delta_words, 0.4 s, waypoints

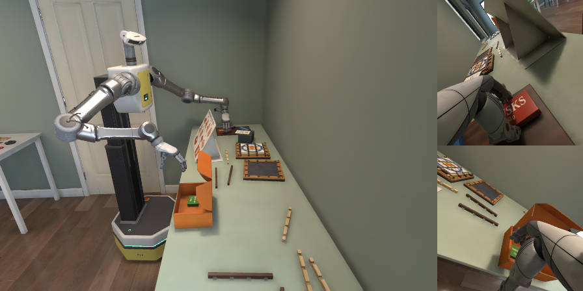R -252 589 1122, 0 100 0, 98 0 -18, 104, tips 9 -10 133, 25 113 134, 7 113 136, -12 114 131. L 36 712 2042, -1 100 0, -12 0 99, 51, tips 13 -16 134, 25 -83 136, 7 -83 135, -12 -83 132. Base. Camera 1524, -1 39 92, 100 2 0

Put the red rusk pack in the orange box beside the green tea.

R right 0t500501501m500500500 L up 12 close 15t501486498i499509498m500505499r500503499 B500500500
